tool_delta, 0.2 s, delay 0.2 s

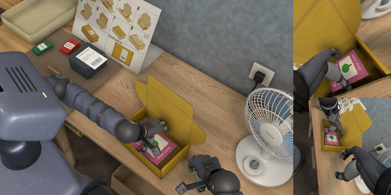R 161 972 414, 0 100 0, -17 0 98, 50, tips 15 14 124, 23 80 125, 7 79 125, -10 40 66, -21 39 59. L 33 1066 594, 2 100 2, -67 3 -74, 96, tips 12 14 122, 22 -113 119, 5 -110 122, -12 -114 118, -28 -106 101. Base. Camera 1116, 0 80 60, 100 -1 0

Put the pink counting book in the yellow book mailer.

R500500500500500500501t500500500i500500501m500500500r500500500l500500500 L500515443499499502500t503505497i499502502m498495499r500502502l500497498 B500500500
